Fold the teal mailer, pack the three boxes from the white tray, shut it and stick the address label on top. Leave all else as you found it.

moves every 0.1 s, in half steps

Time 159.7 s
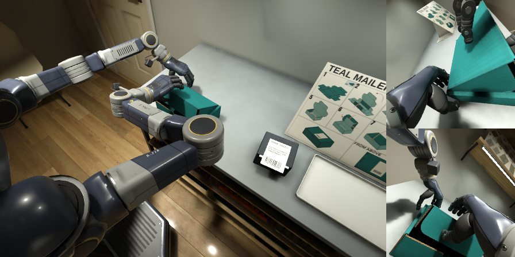C553 R475636398535584541555446564052t514512624i521579625m504579625r487580621l473582609e504595313 L483656429506600492403508522051t515486624i520420625m504421626r487421621l472418609e387613405

R509520507481500514500e505496494 Li501502500
R509518507480500516500t501503500
R509518507482502517500
R508522505483502515500t501505500
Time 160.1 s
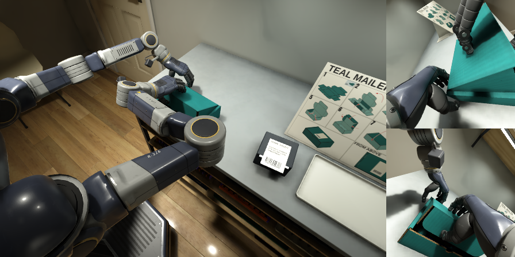C553 R476640399525592529560461570053t515511624i521579625m504579625r487580621l473582609e505595312 L483656429506600492403508522051t515486624i521420625m504421626r487421621l472418609e387613405

R504522502485500515500 Li501503500
R502522498487500513500i500499500r500497500l500497500
R500522496487500511500t500507500i500498500r500496500l500496500
R498520496489500509500t500503500i500499500m500499500r500499500l500499500
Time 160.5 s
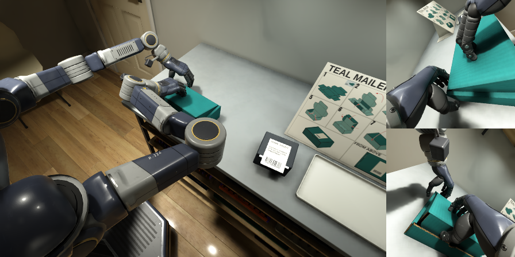C553 R476644398516597519563475573056t515509624i521579625m504581624r487577621l473579609e505596312 L483656429506600492403508522051t515486624i521420625m504421626r487421621l472418609e387613405

R499518494491500507500t499500500i500502500m500501500r500504500l500504500e498502502
R497518492491500507500t500499500i500503500m500502501r500506500l500505500 Li501503500
R495516490493500507500r500504500l500504500 Li501503500
R493518489t500499500i500503500m500502501r500503500l500503500 Li501503500
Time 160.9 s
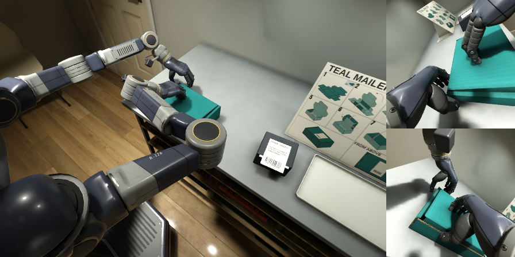C553 R474648397512598514564481575061t515507624i521582625m505584625r487582621l473584609e505597311 L483656429506599492403508522050t515486624i521421625m504421626r487421621l472418609e387613405

R495520492t500496500i500505500m500504500r500505500l500505500
R497522494498500502500t500493500i500509500m500509500r500509500l500507499
R497522494t500495500m499509500r500508500l500505499
R498514496t500498500m499509500
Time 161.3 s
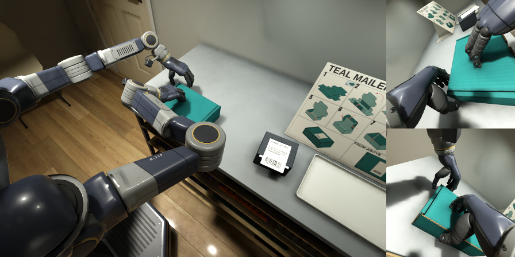C553 R473651395512598514564481575074t515501624i521591625m504589624r487591621l473591608e505599311 L482656429506600492403508522050t515486624i521421625m504421626r487421621l472418609e387613405

Rm499508501l500501500
R504510500m500507501
Rm500507502l500501500
Rl500501500
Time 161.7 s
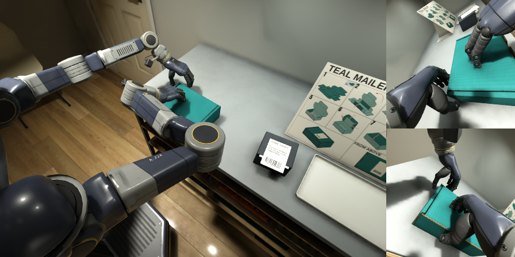C553 R473652395512598515564481575075t515502624i521591625m504591624r487592621l473593608e505600311 L482656429506600492403508522050t515486624i521421625m504421626r487421621l472418609e387613405

Rm500507502e497536494 Li500502500
Rm500507502e491568489
Rm500506502e483582486
Re477584486
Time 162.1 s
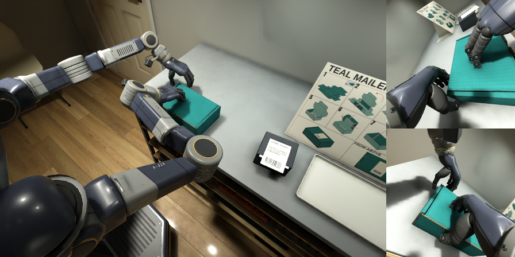C553 R473652395512598515564481575075t515502624i521591625m504593625r487592621l473592608e503611309 L482656429506600492403508522050t515486624i521421626m504421626r487421621l472418609e387613405

Re471580487
Re465578489
Rm500504501e459574488
Re455568490
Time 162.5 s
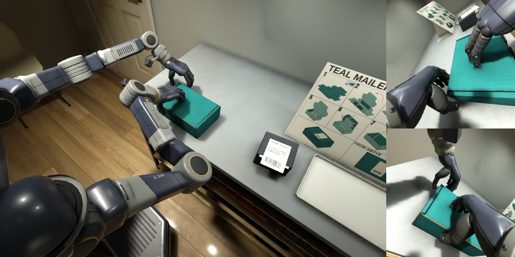C553 R473651396512598515564481575076t515502624i521591625m504594625r487592621l473592608e496627307 L482656429506600492403508522050t515486624i521421626m504421626r487421621l472418609e387613405

Rm500503501e451562492
Re458548494
hold
Rm500502502
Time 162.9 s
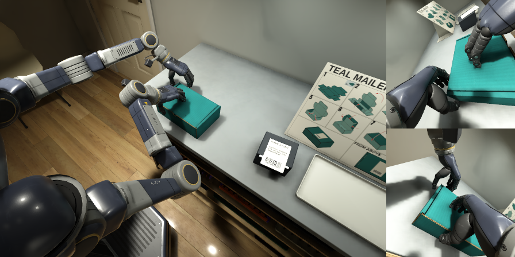C553 R473651396513598515564480575076t515502624i521591625m504593626r487592621l473592608e488636306 L482656429506600492403508522050t515486624i521421626m504421626r487421621l472418609e387613405

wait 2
R502504498t500501500i500498500m500502501r500498500l499499501 L500494500
R504474496496502504500t500509500i500489500m500492500r500490500l500490501 L501464506
R511440491495500506500t500512500i500486500m500490499r500487500l500488501 L503432510t500496500i500506500m500505500r500504500l500503500
R533434463501494506500t500511500i500487500m500490499r500488500l500488500 L502428498499502490500t500488500i500512500m500513500r500512500l500511500e493474509
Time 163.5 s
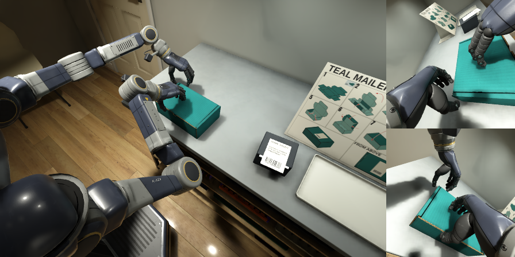C553 R474646395511599513564483575061t515509625i521582625m504587626r487583621l473583609e489634308 L483649431506599492403507522048t515485624i521423626m504422626r488421621l472419609e388609406

R560454433508490505500t500510500i500488500m500488499r500488500l499489500 L500444480498504478500t500488500i500512500m500513500l500511500
R578478416512486505500t500510500i500489500m500488500r500488500l500490500 L499460468499504470500t500489500m500511500r500512500l500511500
R582492413512484505500t500510500i500496500m500488500r500495500l500495500e519544379 L500468460499504466500t500496500i500506500r500504500l500505500
R584500411512486505500t500505500i500499500m500497500r500496500l500498500e503542376 L500474460497506466500t500496500r500504500l500505500
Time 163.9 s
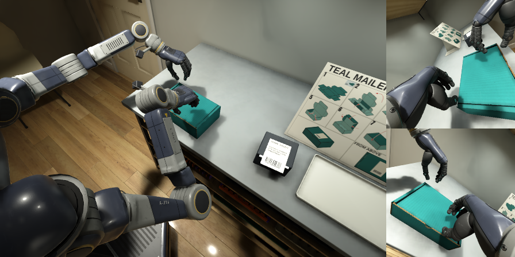C553 R490639379506598521557480579035t515521625i521569625m504573625r487570621l473571609e495640288 L484639425526596491407527524022t515473625i521436626m504436626r487435621l472432609e379614406

R584500411514486505500t500509498i500494499m500498499r500498500l500499500e486542380 L499476462497506466500t501500500i500501500
R584500413514486505500t500502500i500498500m500496500e473538391 L498486476498502478500t501492498i500504499m500503499
R586500413514486505500t501509498i500496499m500496499 L499494492t500497500i500500499m500500499
R586500411512484505500t502523493i499490497m500493498 L500498498t500494499i500503499m500502499
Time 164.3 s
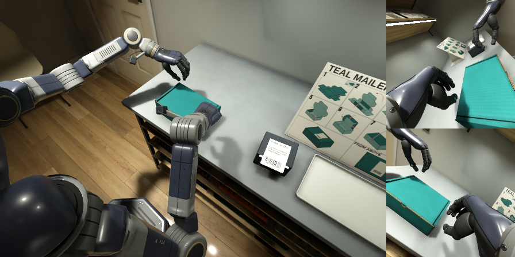C553 R508639361499595531549473583025t515527624i521566625m504569625r487568621l473570609e490649263 L484636420541590489413543526013t515468624i521439625m504439625r487437621l472435609e375622404

R586502411512484505500t500502500i500499500m500499500 Lt500501500i500498500m500499500
R584500411514486505500t500509498i500495499m500497500 Lt500501501i500499501
R584500413514486505500t499486504i500507502m500502501 Lt500502501
R584500413512484503500m500501501e505486460
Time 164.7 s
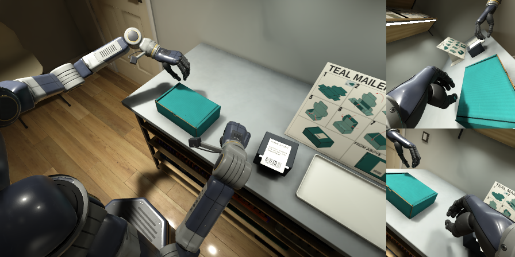C553 R527639342491591540541466585011t516537622i521561624m504566624r487568621l473570609e484651252 L485636420541590488413543526015t515468625i521438626m504438625r487437621l472435609e375622404

R584500413512484503500e517478465
R584500413514484505500e524474474
R582500413514484505500e532470479
R582500413512486505500e542462484
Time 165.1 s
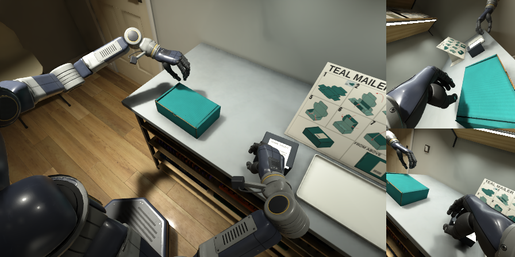C553 R545640323483586548532459585025t515527624i521567625m504567625r487568621l473570609e489645245 L485636420541590488413543526015t515468625i521438626m504438625r487437621l472435609e375622404

R577500420512486503500e545456488
R546498452508492501500
R514498483502498500500
hold
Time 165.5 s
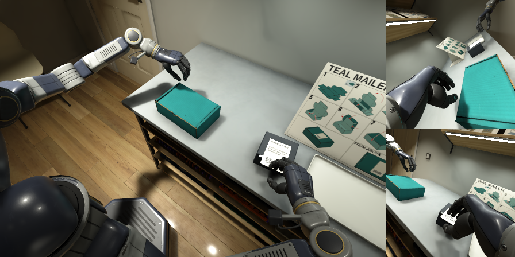C553 R556639312478583552527454585025t515527624i521567625m504567625r487568621l473570609e495639243 L485636419541591488413542526015t515468625i521438626m504438625r487437621l472435609e375622404

hold
hold
hold
hold
R496500502
